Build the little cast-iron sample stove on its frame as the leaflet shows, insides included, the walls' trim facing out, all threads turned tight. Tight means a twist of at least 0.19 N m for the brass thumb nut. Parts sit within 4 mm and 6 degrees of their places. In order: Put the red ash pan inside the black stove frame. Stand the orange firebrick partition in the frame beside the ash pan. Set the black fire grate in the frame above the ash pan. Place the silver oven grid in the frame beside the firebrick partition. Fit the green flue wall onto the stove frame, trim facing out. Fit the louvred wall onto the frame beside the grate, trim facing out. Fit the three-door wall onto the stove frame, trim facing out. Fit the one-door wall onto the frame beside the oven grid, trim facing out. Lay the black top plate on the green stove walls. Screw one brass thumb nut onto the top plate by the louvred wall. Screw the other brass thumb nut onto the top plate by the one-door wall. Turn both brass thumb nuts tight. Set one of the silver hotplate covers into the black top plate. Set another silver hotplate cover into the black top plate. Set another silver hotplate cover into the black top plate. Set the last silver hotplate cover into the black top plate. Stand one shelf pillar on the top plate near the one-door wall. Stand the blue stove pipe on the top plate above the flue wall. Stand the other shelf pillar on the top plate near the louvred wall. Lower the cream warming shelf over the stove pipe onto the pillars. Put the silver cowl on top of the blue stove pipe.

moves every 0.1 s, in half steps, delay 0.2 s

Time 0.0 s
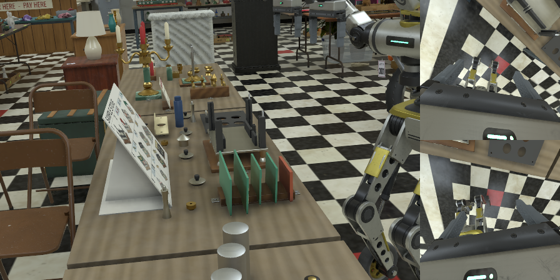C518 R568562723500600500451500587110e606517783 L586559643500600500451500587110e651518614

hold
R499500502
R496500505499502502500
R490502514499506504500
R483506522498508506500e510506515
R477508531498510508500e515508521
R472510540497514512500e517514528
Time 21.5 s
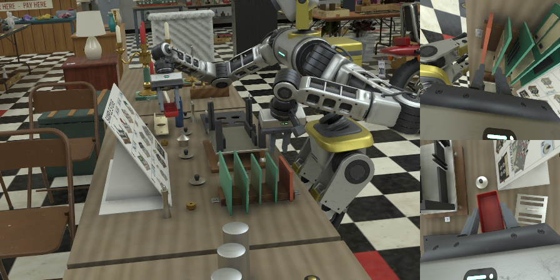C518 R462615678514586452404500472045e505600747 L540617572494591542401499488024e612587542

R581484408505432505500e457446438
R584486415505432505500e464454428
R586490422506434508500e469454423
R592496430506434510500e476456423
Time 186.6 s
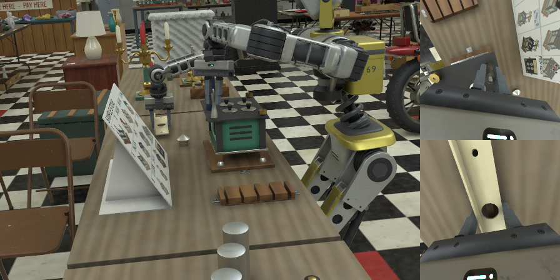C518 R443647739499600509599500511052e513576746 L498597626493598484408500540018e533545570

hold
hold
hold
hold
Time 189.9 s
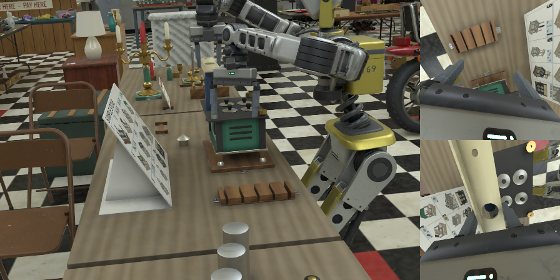C518 R496573652499600509599500511052e517529715 L512597591493598484408500540110e559550543

hold
R500498500
hold
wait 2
R502510501
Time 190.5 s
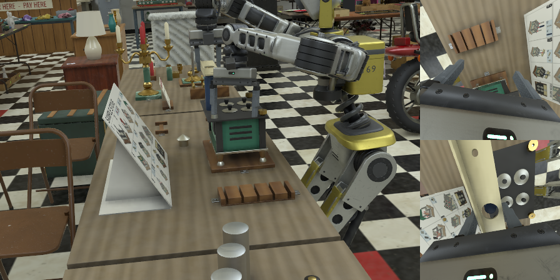C518 R496575652499600509599500511052e517530715 L512597591493598484408500540110e559550543

R502524501
R500528500
R500524500
R502520501
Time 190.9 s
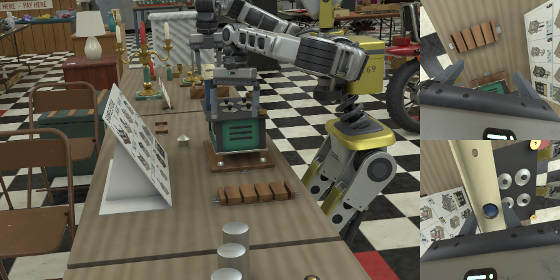C518 R496579652499600509599500511052e516531716 L512597591493598484408500540110e559550543

R502516501
R500508500
hold
hold
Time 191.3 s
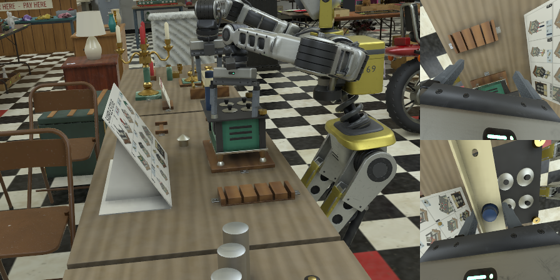C518 R496584652499600509599500511052e515533716 L512597591493598484408500540110e559550543

hold
hold
hold
R502496501
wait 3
R500506500
R500516500
R500520500
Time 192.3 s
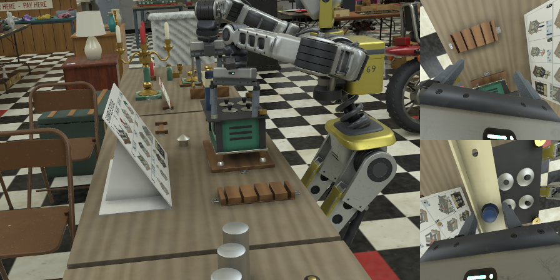C518 R496584652499600509599500511052e515533716 L512597591493598484408500540110e559550543

R500518500
R500510500499500502500
hold
hold
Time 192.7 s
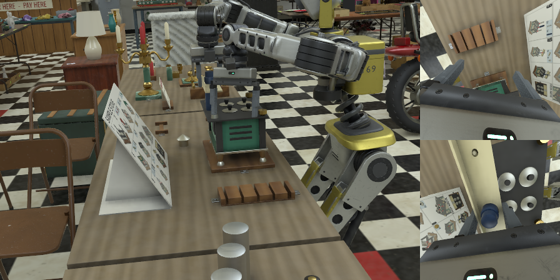C518 R496589652499600509599500511052e514535717 L512597591493598484408500540110e559550543

hold
R502502501
R502506501
R500504500
R500502500500500500510
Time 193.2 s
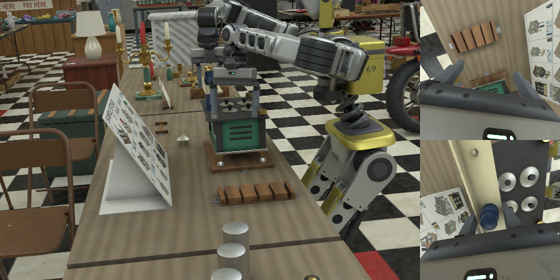C518 R496590652498600509599501511052e514536717 L512597591493598484408500540110e559550543

R500502500498500499509
hold
hold
hold
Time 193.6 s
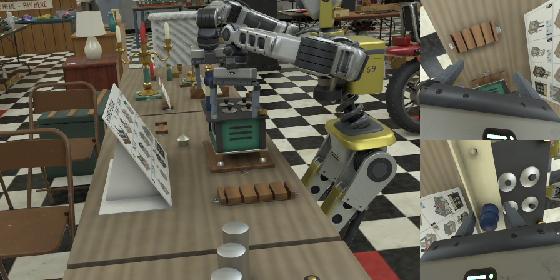C518 R496590652499600508599500511061e514536717 L512597591493598484408500540110e559550543

hold
R500474500
R500446500
R495426505
R484426514500500500505
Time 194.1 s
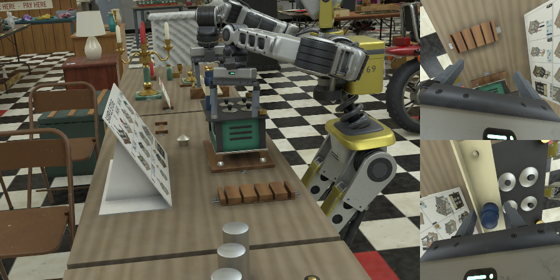C518 R496589652499600508599500511061e514535717 L512597591493598484408500540110e559550543

R452456539496500499500
R420492563492500498500
R402512577492500498500e493522548
R400518578492500500500
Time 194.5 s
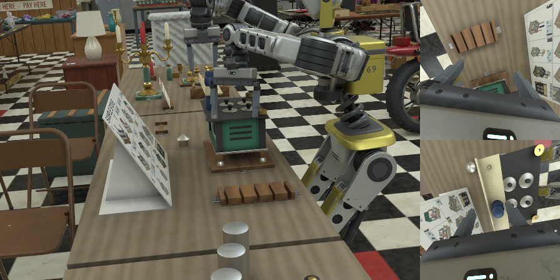C518 R489575657499600506599500511066e516531719 L513597591493598484408500540110e559550543

R404530577494500500500
R410546577494500500500
R421568569494500500500
R435588561
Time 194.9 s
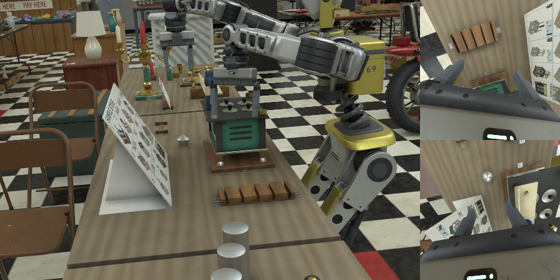C518 R468580675500600500599500511066e514537728 L513597591493598484408500540110e559550543

R453604551498500501500
R470616540498500501500
R497622526494500500500
R524620511490500499500
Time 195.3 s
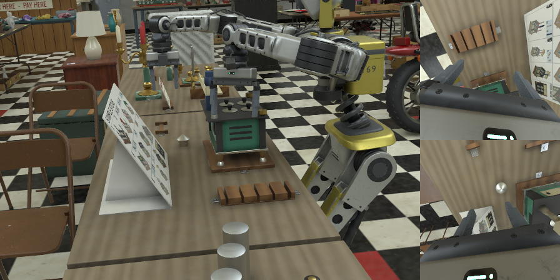C518 R455600687500600497599500511066e511548734 L512597591493598484408500540110e559550543

R547608496486500498500e511542551
R558592485484500498500
R552566483486500498500
R539542488490500499500
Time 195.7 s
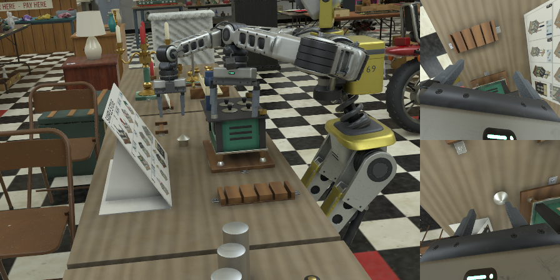C518 R460623689501600490599500511066e512560743 L512597591493598484408500540110e559550543

R521520493
R509508498
hold
hold
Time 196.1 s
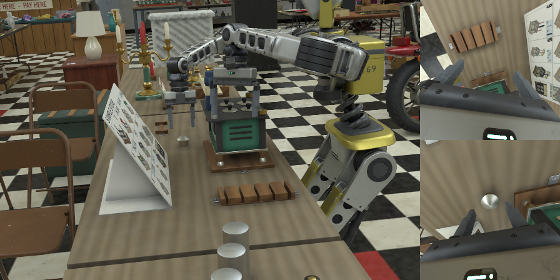C518 R469633686501599483599501511066e514564749 L512597591493598484408500540110e559550543

hold
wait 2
R499516496
R500532494
R500542492499498498500
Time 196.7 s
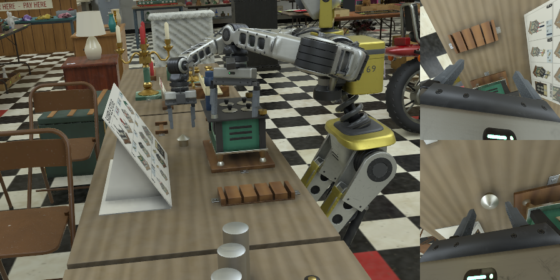C518 R469633687502599483599500511066e514564749 L512597591493598484408500540110e559550543

R500544492
R500540494
R501532496
R501518496
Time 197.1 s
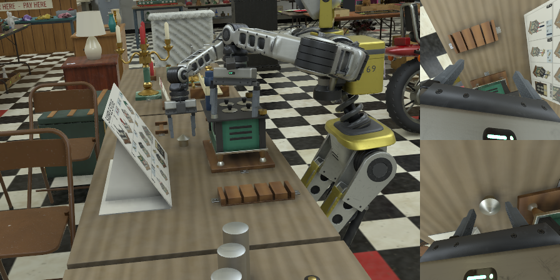C518 R469642685503598482599499512066e513569747 L512597591493598484408500540110e559550543

R501506498
hold
R499500502500500500460
R500500500500500500460
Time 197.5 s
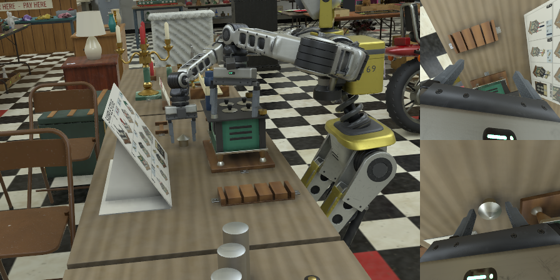C518 R469646684503598482599499512066e513571746 L512597591493598484408500540110e559550543

R500500500500500500460
R500500500500500500490
R500500500500500500490
R500500500500500500490
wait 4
R500476500
R499452498
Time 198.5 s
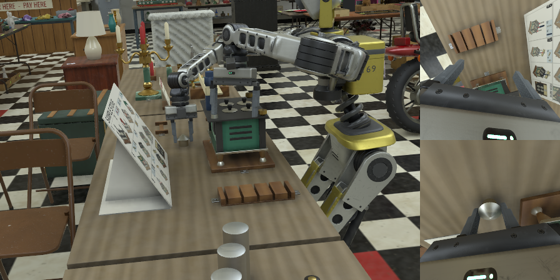C518 R469646684503598482599500512046e513571746 L512597591493598484408500540110e559550543

R497428487
R497416474
R493402459
R491398450
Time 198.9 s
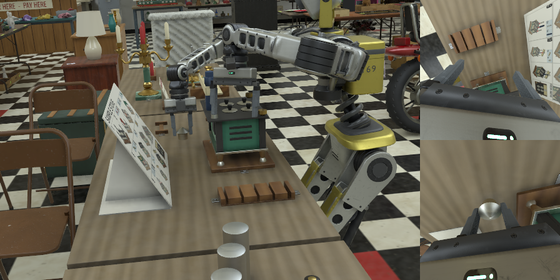C518 R469637683502598482599500512046e513567746 L512597591493598484408500540110e559550543

R495394445e490448454
R498394446e494444453
R506394448
R516396450500502500500
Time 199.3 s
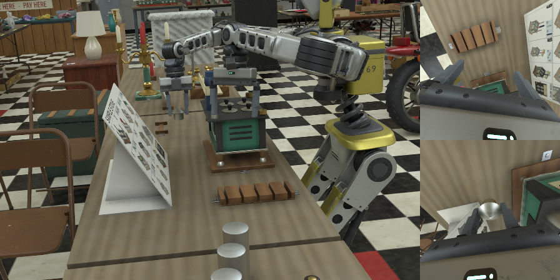C518 R467615673503598482599499512046e511557739 L512597591493598484408500540110e559550543

R526396451
R536398454
R549402459
R560408465
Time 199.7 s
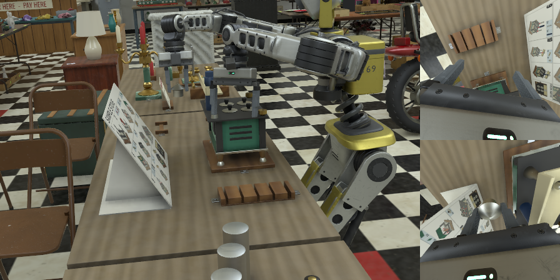C518 R470592662502598483599500511046e511546729 L512597591493598484408500540110e559550543

R575418469
R584430475500500500500
R578454482
R561482488e514476508
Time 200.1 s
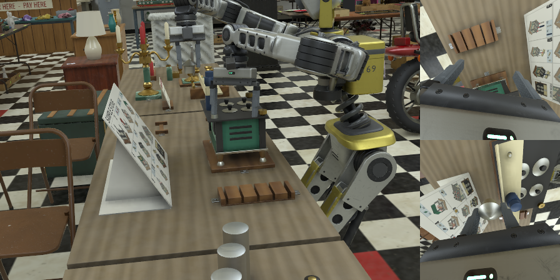C518 R480574655502598482599500511046e514536725 L512597591493598484408500540110e559550543

R535512495
R511528499
R500524500
hold
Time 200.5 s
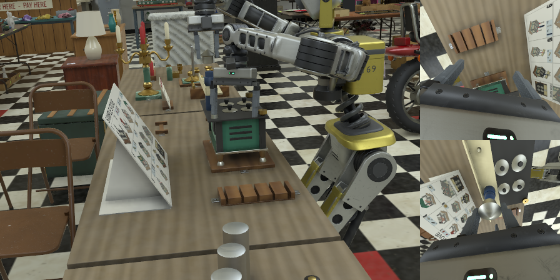C518 R496567651502598483599500511046e517531727 L513597591493598484408500540110e559550543

R500502500
hold
hold
hold
hold
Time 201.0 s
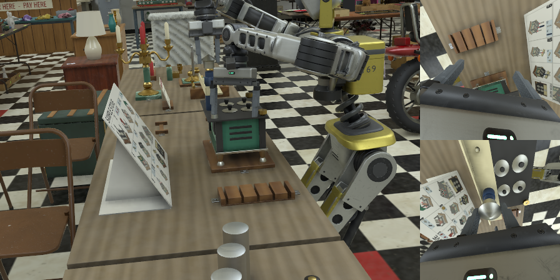C518 R496570651502598483599500511046e516532727 L512597591493598484408500540110e559550543

R501510498
R499520498
R498524499
R500520500
R500510500
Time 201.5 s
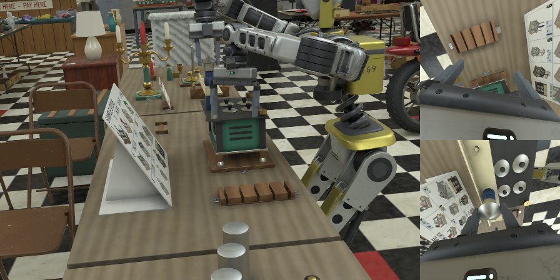C518 R496573651502598483599500511046e516533728 L512597591493598484408500540110e559550543

hold
R500500500
hold
R500502500
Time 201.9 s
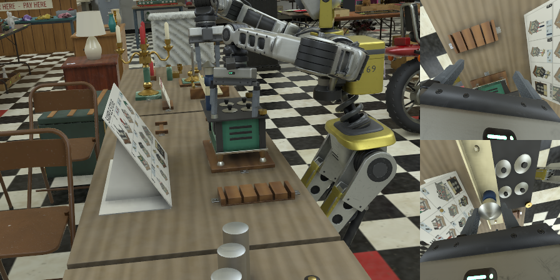C518 R496575651502598483599500511046e515534728 L512597591493598484408500540110e559550543

R500508500
R500516500
R500512500
R500504500499500502511
hold
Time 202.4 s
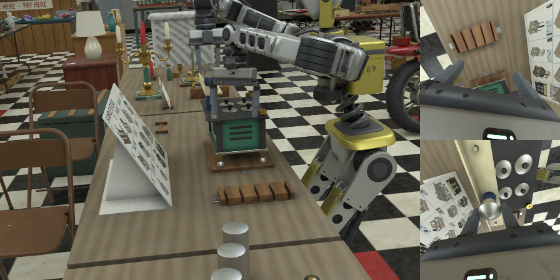C518 R496577651502598483599500511046e515535728 L512597591493598484408500540110e559550543

hold
hold
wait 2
R500476500
R499454504
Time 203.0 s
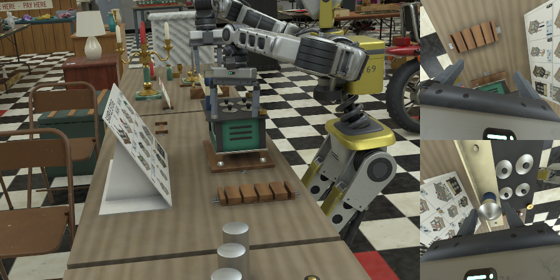C518 R496578651501598482599501511057e515535729 L512597591493598484408500540110e559550543

R499452527
R497470557501500498540
R494496588500500500540
R493520608500500500540
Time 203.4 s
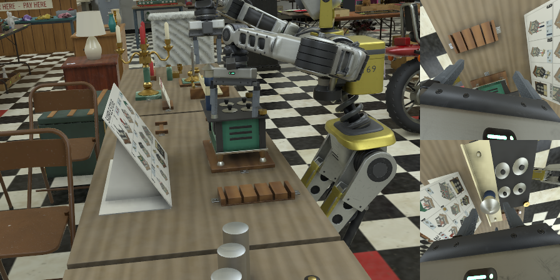C518 R496571653501598483599501511057e517533729 L513597591493598484408500540110e559550543

R492530618502500501523e528528601
R492528620e537530597
R494526619e543534593
R494526619501500498500e547538586
